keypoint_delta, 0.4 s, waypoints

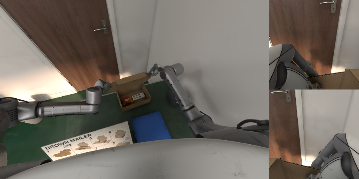R 122 645 549, -54 84 -2, -2 1 100, 0, tips 18 44 133, 20 58 134, 7 48 68, -11 46 60. L -186 647 435, 42 84 35, 64 0 -77, 0, tips 18 -46 134, 23 -58 136, 7 -47 69, -11 -45 61. Base. Head -9 57. Camera 831, 0 84 54, 100 0 0

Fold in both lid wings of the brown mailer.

R490502453497499535508499534t501513495i500485493m500499500r500499501 L540500470477499529469499521t502482493i498520491m500500499r500498498 B500500500 E499500
